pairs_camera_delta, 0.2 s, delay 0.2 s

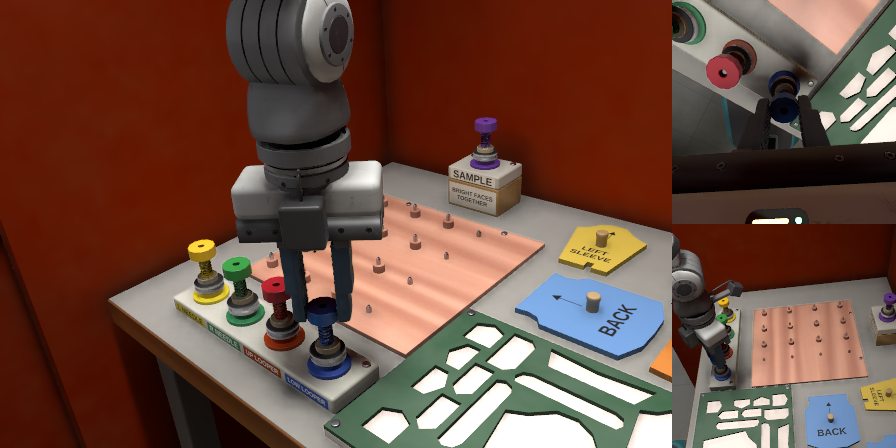R -12 68 514, 9 89 45, 99 -3 -13, 26. Base. Camera 368, -9 -89 -45

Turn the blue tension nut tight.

position x=+0 y=-1 z=+0 rotation rx=+0.9 ry=+9.6 rz=+4.9 grip=+10 | base forward=+0 left=+0 turn_left=+0.0
